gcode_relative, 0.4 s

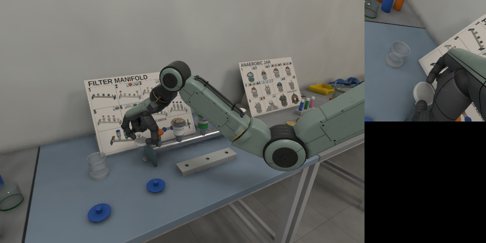R 759 217 108, 1 0 -100, 99 13 1, 25, tips 23 25 130, 23 85 131, 8 52 78, -13 50 70. Camera 293 628 473, 53 -73 -43, -81 -58 0

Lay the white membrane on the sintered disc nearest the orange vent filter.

G91 G1 X-16.7 Y-78.4 Z44.6 A0.1 B0.0 C0.9 S10.5
M100 (middle) 0.0 1.0 -0.7
M100 (ring) -1.0 2.2 -0.9
